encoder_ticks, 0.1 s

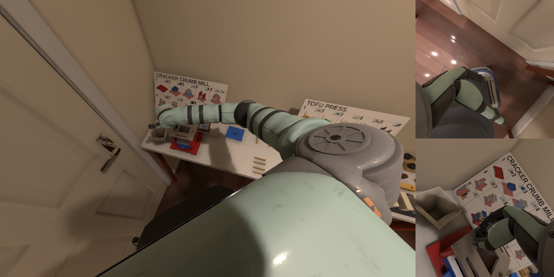R joints 52 26 -64 82 52 -101 121, 523 -96 996, 0 0 -100, 91 -41 0, 26, tips 12 20 104, 18 58 105, 4 59 105. L joints -7 9 -22 32 92 -17 68, 160 205 618, 53 -68 -51, 27 -43 86, 81, tips 13 10 103, 18 -89 104, 3 -90 105. Torso joints 443. Base. Head -29 57. Camera 53 -33 1562, 47 -26 -84, -48 -88 0
2644,2339,1318,2985,2639,901,3421,26,12,20,104,18,58,105,4,59,105,1967,2151,1794,2409,3092,1851,2823,81,13,10,103,18,-89,104,3,-90,105,443,0,0,2048,1723,2699

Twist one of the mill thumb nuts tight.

2657,2430,1273,3042,2617,1151,3121,28,12,19,104,18,60,105,3,60,105,1966,2153,1789,2413,3087,1852,2833,81,13,10,103,18,-89,104,3,-90,105,443,0,0,2048,1723,2699
